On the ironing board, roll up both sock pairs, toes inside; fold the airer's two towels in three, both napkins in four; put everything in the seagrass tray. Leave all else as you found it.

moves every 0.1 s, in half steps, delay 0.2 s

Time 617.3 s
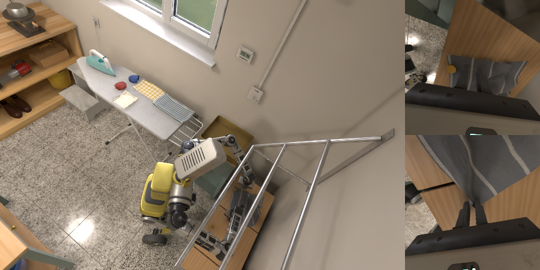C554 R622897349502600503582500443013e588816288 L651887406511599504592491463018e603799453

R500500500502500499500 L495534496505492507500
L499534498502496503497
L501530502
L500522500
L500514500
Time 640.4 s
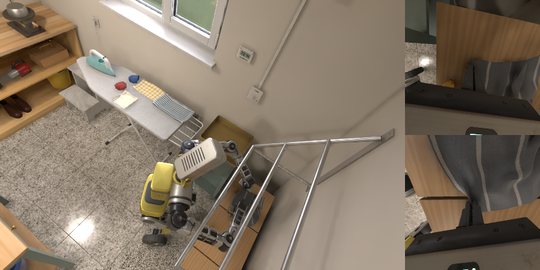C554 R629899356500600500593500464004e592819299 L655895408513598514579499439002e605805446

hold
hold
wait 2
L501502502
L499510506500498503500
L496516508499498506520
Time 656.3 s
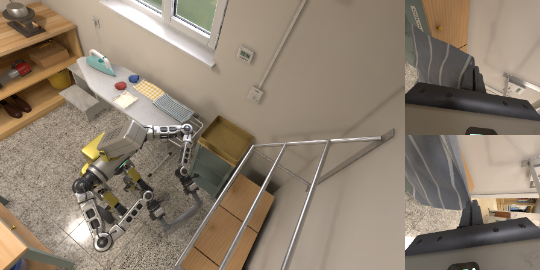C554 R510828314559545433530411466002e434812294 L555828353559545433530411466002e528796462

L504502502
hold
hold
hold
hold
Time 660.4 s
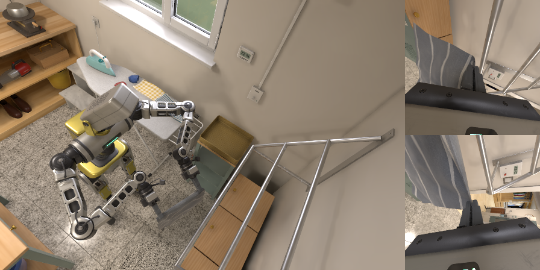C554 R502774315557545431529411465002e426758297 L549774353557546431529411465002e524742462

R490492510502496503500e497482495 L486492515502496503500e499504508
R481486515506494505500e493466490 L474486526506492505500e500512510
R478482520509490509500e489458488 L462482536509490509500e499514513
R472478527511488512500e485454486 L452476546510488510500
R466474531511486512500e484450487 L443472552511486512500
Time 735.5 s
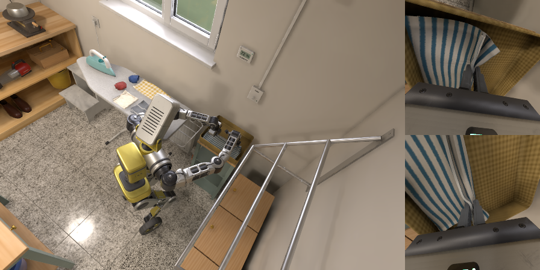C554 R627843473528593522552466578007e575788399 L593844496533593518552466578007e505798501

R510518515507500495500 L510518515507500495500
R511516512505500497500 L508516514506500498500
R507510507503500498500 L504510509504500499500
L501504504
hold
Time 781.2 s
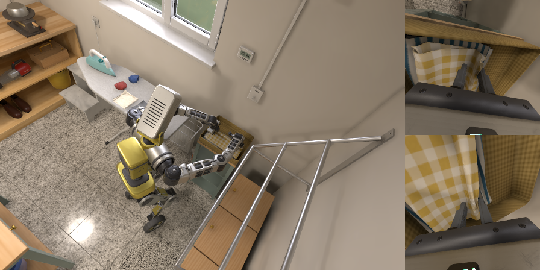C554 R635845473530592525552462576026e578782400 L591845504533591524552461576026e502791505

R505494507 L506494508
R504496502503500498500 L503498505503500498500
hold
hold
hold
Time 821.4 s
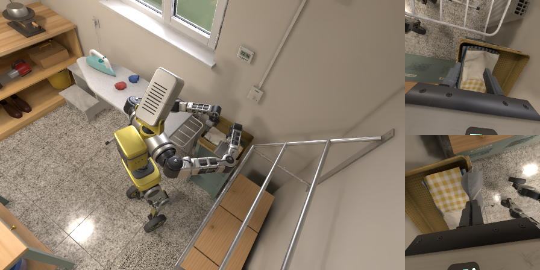C554 R608818454504600500444503417003e582757386 L572813487502599512556489582053e503776498

R528520527513500491500
R527522528513500491500
R527524528514500488500
R526524526515500487500
R526524526516500489500
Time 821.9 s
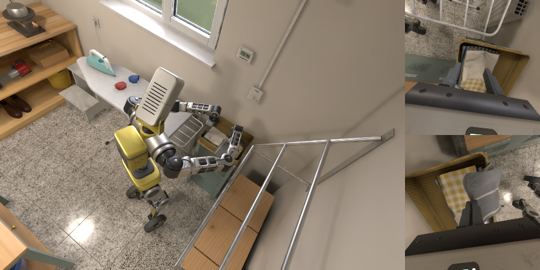C554 R615823461512599511444516419003e581760389 L572813487502599512556489582053e503776497

R524526527518500490500
R523526530516500489500
R522526528516500489500
R521526527516500489500
R520526525516500489500
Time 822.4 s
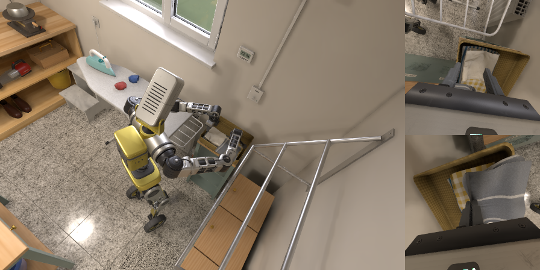C554 R622830469521594525447533422003e579765391 L572813487502599512556489582053e503776497

R518524526515500490500
R518522526515500490500
R517522525515500490500
R515522521513500491500
R514522520511500492500
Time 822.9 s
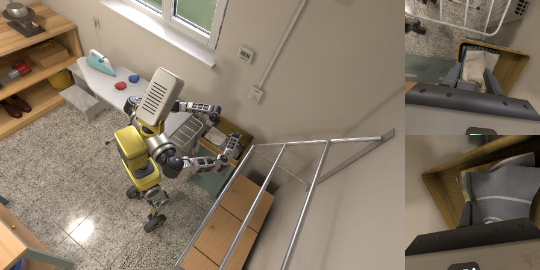C554 R627837476530587538451549428003e577770394 L572813487502599512556489582053e503776498

R513520518510500493500
R510518515508500494500
R508516511507500495500
R506510505
hold
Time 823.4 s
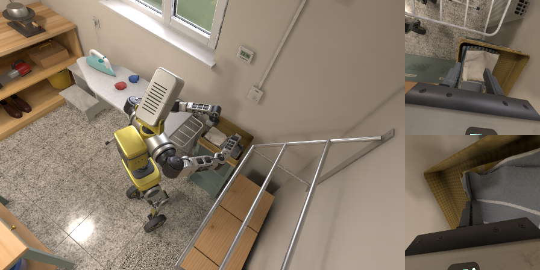C554 R631842481536581547454559433003e573775399 L572813487502599512556489582053e503776498

hold
R500502500
R500502500500500500510
R502498503502500499506
R503494505503500498507
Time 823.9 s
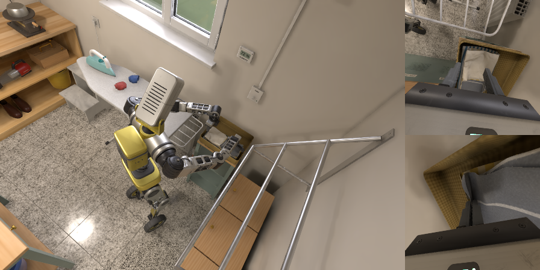C554 R631844482537580548455560434004e572776400 L572813487502599512556489582053e503776497

R505492507507500495500
R506490508508500494518
R506490508508500494500
R506490508507500495500
R505490507505500497500
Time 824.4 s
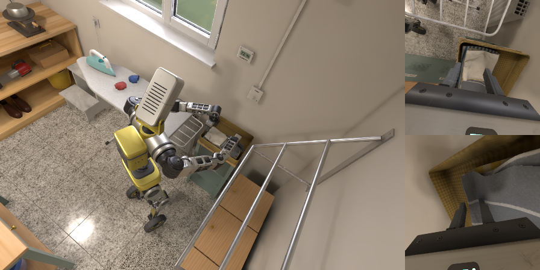C554 R632842483539576552457565437030e572776399 L572813487502599512556489582053e503776498

R503492505505500497500
hold
R500500500502500499503
R500500500
hold
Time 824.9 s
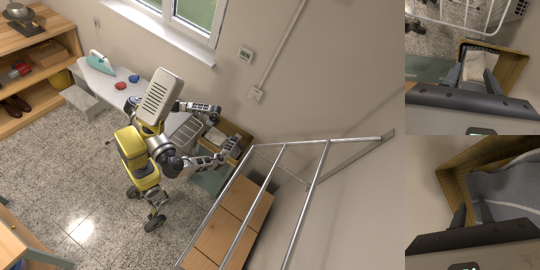C554 R633840485541573555459568440030e572776398 L572813487502599512556489582053e503776498

hold
hold
R498492501 L495498503501514502500
R497482500 L492494506501530502500
R494474499 L487490506501536502500
R492474499 L485490506501536502500
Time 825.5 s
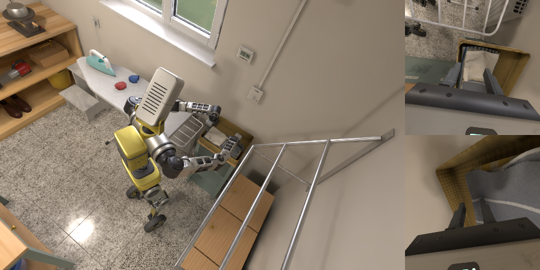C554 R633839485541573555459569440033e573776398 L572813488502599512562489578053e503776498

R490472500498500501500 L480490507504536502500e485488530
R487468499496500501500 L479490508504538502500e482478537
R485464496492498503500 L477488509501536502500e480476538
R482466495488496504500 L476488507501536502504e478474538
R478466496486496505500 L473490507502536503500e475476537
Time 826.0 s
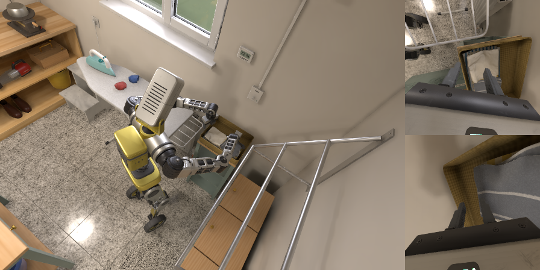C554 R630831484541574553459567438033e576772393 L567810489505599513585489552053e499774505

R472464495486494505507 L471490508502536503504e474476536
R471464493488494504500 L469490507501536502500e472480534
R470464492488496504504 L467490506501536502503e471492528
R464466491486496505500 L466490507501536502500e471496525
R463464492487496506506 L465492505502536503504
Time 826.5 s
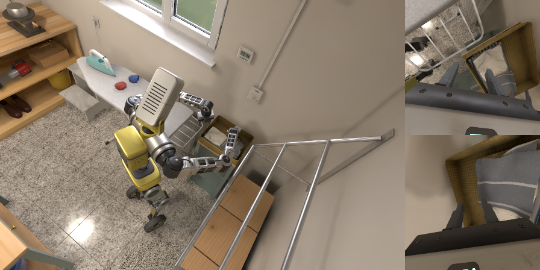C554 R624822483536581546460558429044e579765391 L559807491508599513597489521064e492767515

R460466491487496506500e507470495 L465492505504536502500
R459468490488496504505e507470495 L462494505503538500503
R456468489488496504500 L462494505501536502500
R454470490486494505505 L462494505502536503504
R454470490486494505500 L463494504502536503500
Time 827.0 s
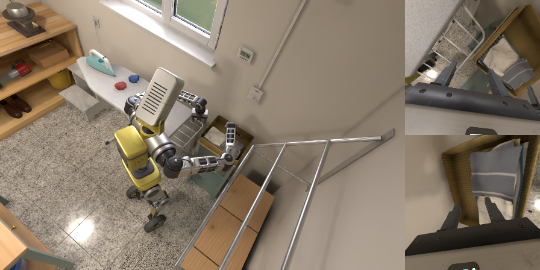C554 R613813480531587537460548422055e581758389 L550805493511599512599490487071e484766521

R452474490486496505505 L462496505501536502504
R450474488486496505500 L462496505501536502500
R452476490489496505505 L461496503503536500503
R453476489489496505500 L462496502504536502500
R453478489486496505505 L462496502502536503504
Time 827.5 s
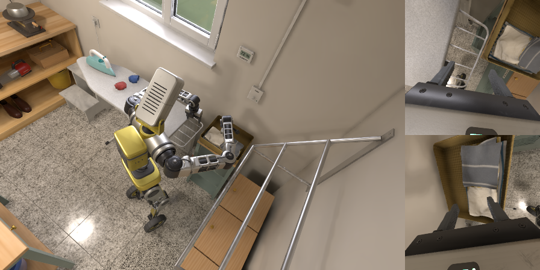C554 R601805477526592527462536415070e582753390 L540803494513599509589493455082e474765526

R453478489486494505500 L463496504502536503500
R453482489486494505505 L465498502501536502503
R456482489488496504500 L467498501501536502500
R456484489486496505505 L467498501501536502504
R459484490486496505500 L470500502504536502500
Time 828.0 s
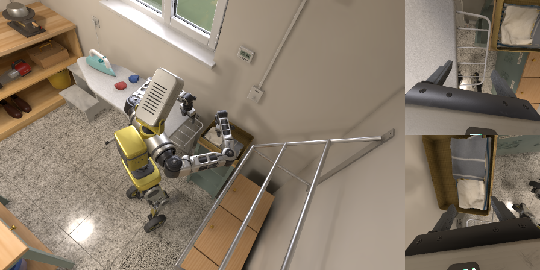C554 R588799474522596518465525410080e581749392 L530803494514599507569495428089e465764530

R460486489489496505505 L471500501504536502504
R463488489489496505500 L472500502501536502500
R467488491486496505505 L474498501501536502503
R468490493486496505500 L477500502502536503500
R473490492486494505505 L478500500502538503504
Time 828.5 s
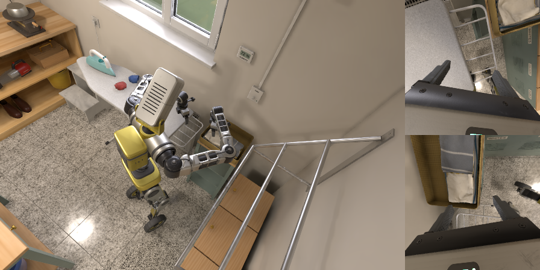C554 R578796471517598507467513406095e580746395 L522802495515599504542498409100e456762532

R476492490486494505500 L481500501501538502500
R478494493488496504500 L484500499503534500500
R486498498 L490500500503520500500
R496498498
hold
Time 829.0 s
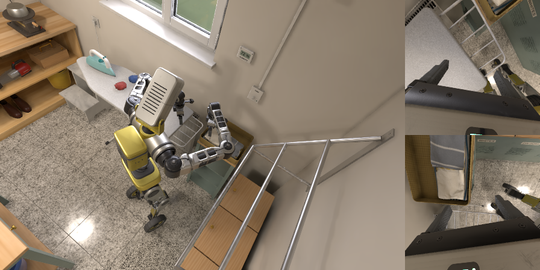C554 R571793469514599496471501404100e578744400 L517802495514599502510500401104e450761533

hold
hold
B498500497
B494500491
B489500483
R499500498 B485500476
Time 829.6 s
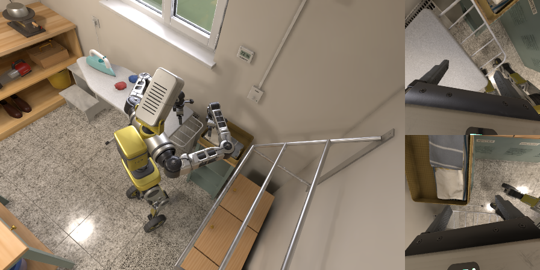C554 R571793468514599496471500404100e578743400 L517802494514599502509500400104e450761533

L500500497 B481501470
B477501463
L500500500500502500500 B473501457
R500500497 B469501451
B465502446
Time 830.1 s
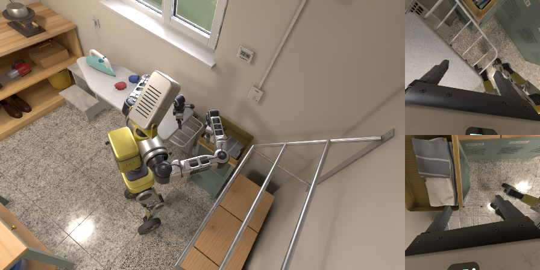C554 R569793451513599495460500408100e569744385 L518802483514599500498500400104e455761530

B462502440
B459502435
R499498498 B456503431
L500500497 B454503427
B452504423
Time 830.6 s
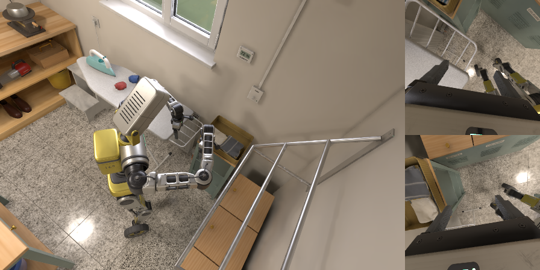C554 R559794418512599492442500419100e546744355 L516802461514599497476500403104e464761520

R500500500 B450504420
B448504418
B447504416
B446504415
B445504414
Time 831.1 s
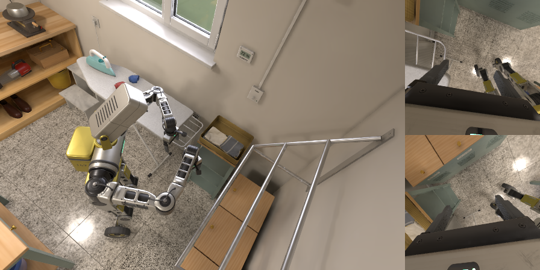C554 R534793380509599489421501439100e505744323 L506802433512599493449500414104e473761505

B445504413
B446504413
B447504415
B447504417
B448504418
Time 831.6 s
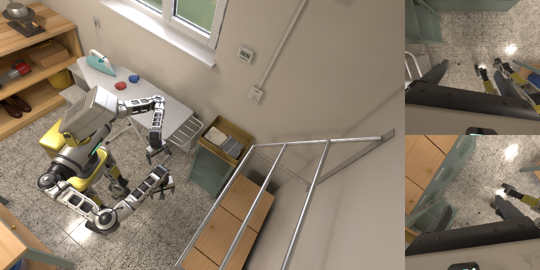C554 R496793347505599487405501467100e450744302 L485802406510599490424501435104e478761485

B450504420
B452504424
B454503428
B457503432
B460502436
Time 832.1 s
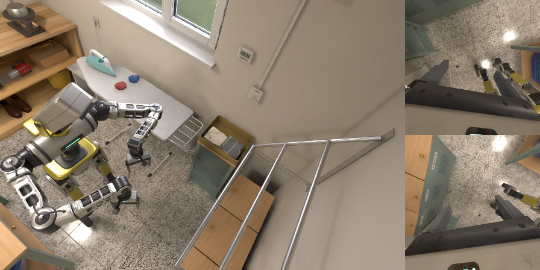C554 R453793330501599486400501496100e396744300 L461802390506599487409501459104e476761467

B463502441
R503500500 B466502446
L501500502 B470502452
B473501458
B477500464
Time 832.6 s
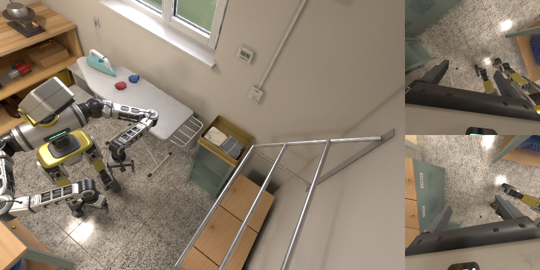C554 R419793325498599486402501519100e355744310 L439802382503599486402501481104e471761453

B482500471
R501500502 B486500478
L503500500 B490500484
B495500491
R502500499 B499500498
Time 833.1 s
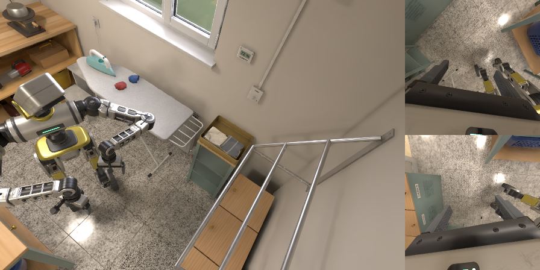C554 R402793326496599486404501529100e334743319 L428802380502599486400501492104e467761447

B500500504
B500500508
B500500513
B500500518
B500500522
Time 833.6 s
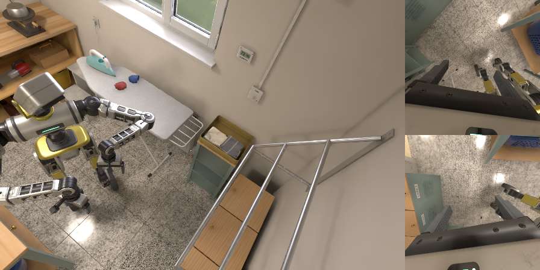C554 R402793327496599486404500529100e333743320 L428802381502599486400500491104e466761447

R501500502 L501500502500498500500 B500500526
B500500531
B499500536
B499500540
B500500543
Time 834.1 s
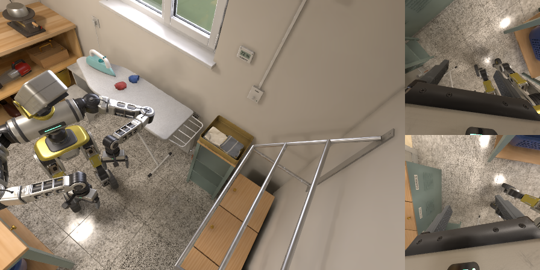C554 R412793333498599486402500520100e343743320 L432802390503599486402501481104e465761458

B501500547
B500500552
R501500502 B500500556
L500500503 B500500559
B500500562
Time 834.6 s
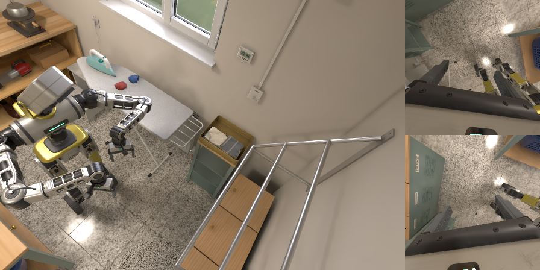C554 R427793347500599486400500502100e361743322 L438802407505599487407500464104e458761479

B500500565
B500500569
R500500500500498500500 B500500572
B500500574
B500500576
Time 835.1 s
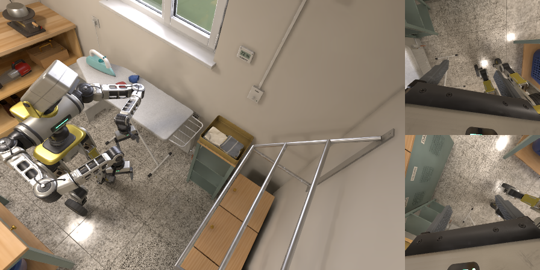C554 R445793371503599486402500478100e386743330 L441802431509599489418500443104e443761505

B500500579
B500500581
R500500503 B500500583
B500500585
B500500586
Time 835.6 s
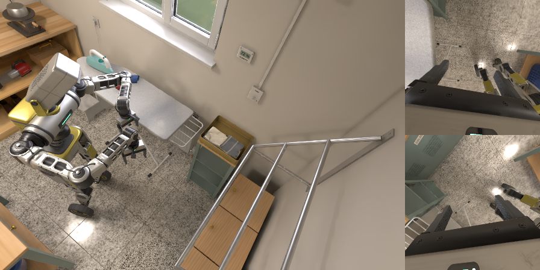C554 R457793403507599488413500450100e412743347 L436802459511599491438500422104e418761531

B500500587
B500500588
B500500588
B500500589
B500500589
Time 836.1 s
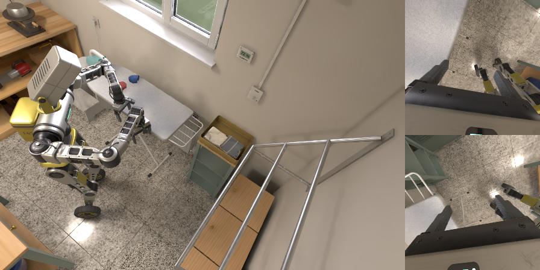C554 R460793442511599491433500425100e435743374 L422802488514599496466500406104e382761550

L498500501 B500500589
B500500589
L500500500 B500500589
B500500587
B500500586
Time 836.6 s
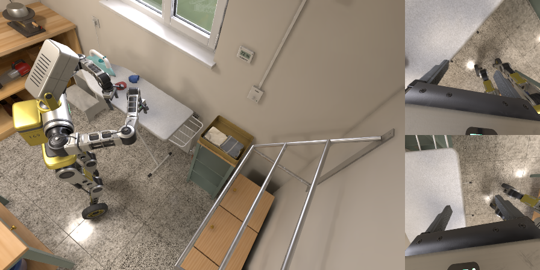C554 R450793480513599495461500408100e448743408 L399802512514599500498500400104e341761557

B500500585
B500500584
B500500582
B500500580
B500500578
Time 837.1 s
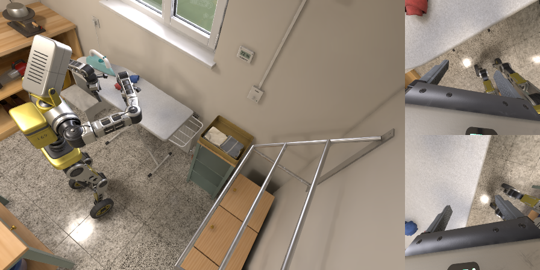C554 R429793512514599499492500400100e450743443 L370802526514599505530500404104e301761551

B500500575
B500500573
R502500499 B500500570
B500500567
B500500563
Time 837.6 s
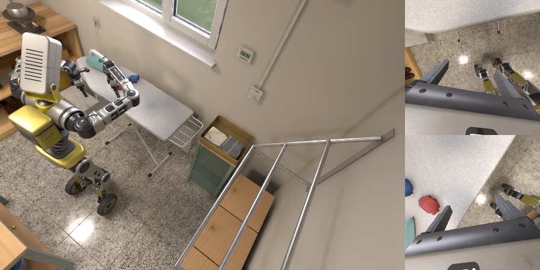C554 R403793533514599503520500402100e442743473 L342802530512599508555500417104e268761535

B500500560
B500500557
B500500554
B500500550
B500500545
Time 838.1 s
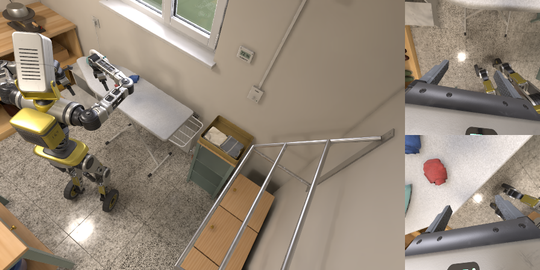C554 R378793544513599506542500409100e430743495 L320802528510599511572500431104e246761515

L503500500 B500500541
B500500537
B500500533
B500500529
R503500500 B500500524
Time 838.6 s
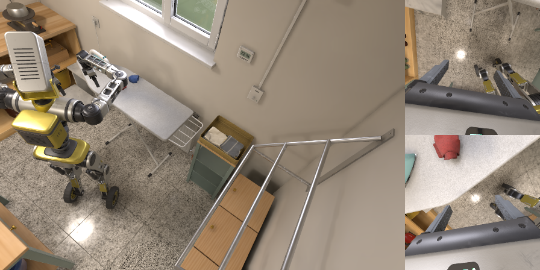C554 R360793549512599508555500417100e418743509 L305802524508599512582500443104e234761499

B500500520
R502500499500502500500 B500500515
R500500500 B500500510
R500500500 B500500505
B502500499
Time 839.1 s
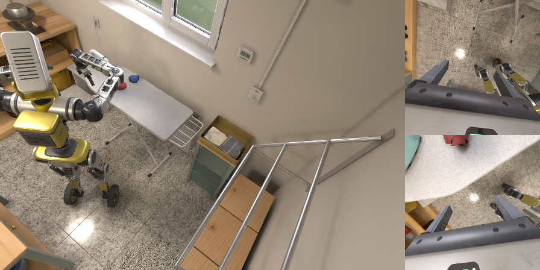C554 R351793550511599509561500421100e411743515 L298802521507599513586500450104e228761489

B510500488
B522499474
R503502505 L503502505 B535499459
B545498447
R504502502 B553497437
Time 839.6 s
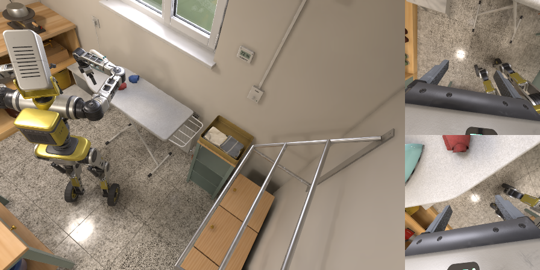C554 R356793555512599509557500418100e413743517 L302802528507599513584501446104e230761496

L501500502500502500500 B558496430
B561496426
B562496426
B560496429
B554496435
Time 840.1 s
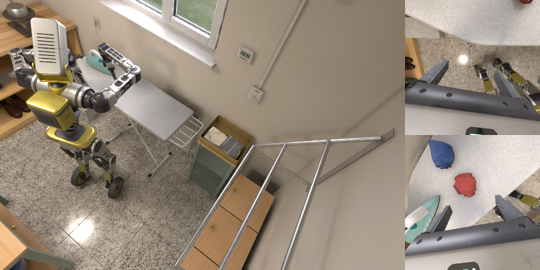C554 R391793577513599505535500406100e435743526 L332802564510599510568500426104e252761548

B547497443
B537498454
B526499468
R496498498 B514500483
R496498498 L496498498500498500500
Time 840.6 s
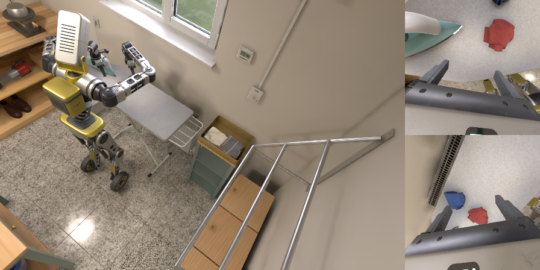C554 R424794588514599502515500401100e458744529 L363802589512599507550500414104e284761593

R494498499
L497500500
hold
hold
hold
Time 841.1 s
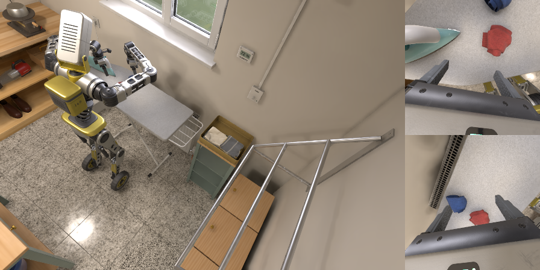C554 R425793589514599502513500401100e460744529 L365802590512599507550500413104e289761597

hold
R491504509
R484510519500500497503
R475518527499498496500
R471522532500498497504
R469526536500498497500
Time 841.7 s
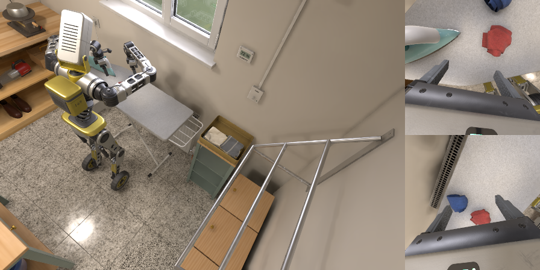C554 R424794591515599502513500401100e458744531 L366802590512599507550500413104e289761598

R469532536
R469538536502500496500
R472544537502500496500
R477548533500498497500
R482550527500498497500
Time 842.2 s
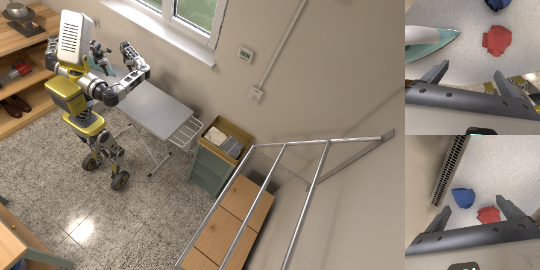C554 R416802600518598502514500401104e447747539 L366802590512599507550500413104e289761598

R489552520
R495548513500500497500
R501542509
R501532504
R501518502
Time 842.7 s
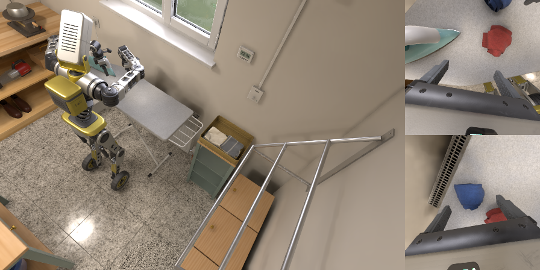C554 R412815606520598503515499401104e437754543 L366802590512599507550500413104e289761598

hold
hold
R500500500
hold
R501508502
R503516500
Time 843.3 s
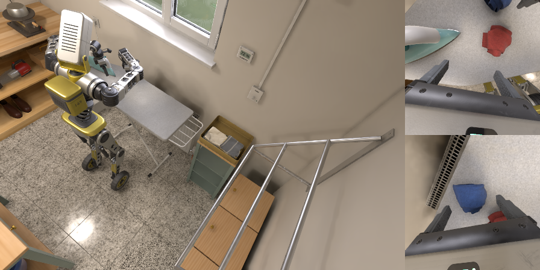C554 R412820607521598503515500401104e436756543 L366802590512599507550500413104e289761598

R506528501
R507536503500500500497
R507540503
R507538503
R507530503
